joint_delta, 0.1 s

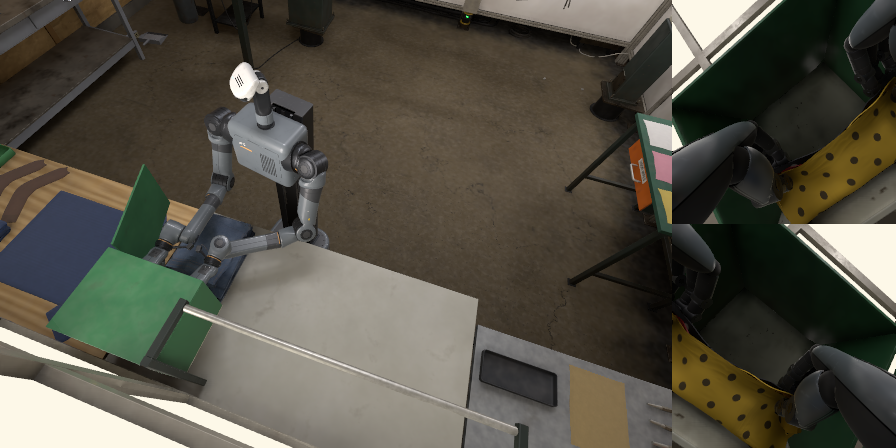R joints 15 0 -13 90 -16 -20 20, 717 -114 1048, 73 14 -67, 66 12 74, 2, tips 15 40 123, 24 57 126, 6 60 126, -13 54 121. L joints 24 13 -41 85 -56 -55 82, 683 59 1046, 72 13 -68, -67 -12 -73, 1, tips 14 -41 122, 24 -58 125, 6 -59 126, -13 -48 119. Torso joints 760. Base. Camera 804 674 2290, -47 -21 -86, -48 87 5

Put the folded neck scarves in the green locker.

R489523480510486487540498t508537479i498473487m500484492r501495498 L487498496509503495497499t508465479i498524488m500516492r500501500 B500500500
